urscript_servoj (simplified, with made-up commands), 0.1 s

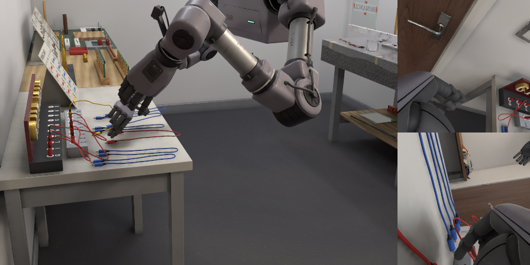R joints -23 41 104 104 -33 -124, 406 -331 40, 73 6 -68, 16 95 26, 10, tips 15 29 124, 22 64 126, 5 44 74, -11 40 66, -27 38 59. L joints 29 38 112 84 -100 69, 498 250 369, -33 -83 -46, -84 3 55, 96, tips 15 12 123, 26 -105 124, 5 -106 125, -16 -106 122, -40 -102 103. Torso joints 586. Base. Camera 905 1316 648, -43 -84 -34, -89 46 0
right: servoj([-0.3975, 0.7216, 1.8207, 1.8199, -0.5790, -2.1593])
right: rq_move(229)
right: set_thumb([0.015, 0.029, 0.124])
right: set_index([0.022, 0.064, 0.126])
right: set_middle([0.005, 0.044, 0.074])
right: set_ring([-0.011, 0.040, 0.066])
right: set_little([-0.027, 0.038, 0.059])
left: servoj([0.5109, 0.6583, 1.9467, 1.4665, -1.7510, 1.2008])
left: rq_move(0)
left: set_thumb([0.015, 0.012, 0.123])
left: set_index([0.026, -0.105, 0.124])
left: set_middle([0.005, -0.106, 0.125])
left: set_ring([-0.016, -0.106, 0.122])
left: set_little([-0.040, -0.102, 0.103])
set_torso([0.586])
set_base([0.000, 0.000, 0.0000])

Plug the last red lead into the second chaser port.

right: servoj([-0.3929, 0.7119, 1.8034, 1.8288, -0.5869, -2.1804])
right: rq_move(228)
right: set_thumb([0.015, 0.029, 0.125])
left: servoj([0.5108, 0.6591, 1.9468, 1.4670, -1.7507, 1.2008])
set_base([0.000, 0.000, -0.0001])
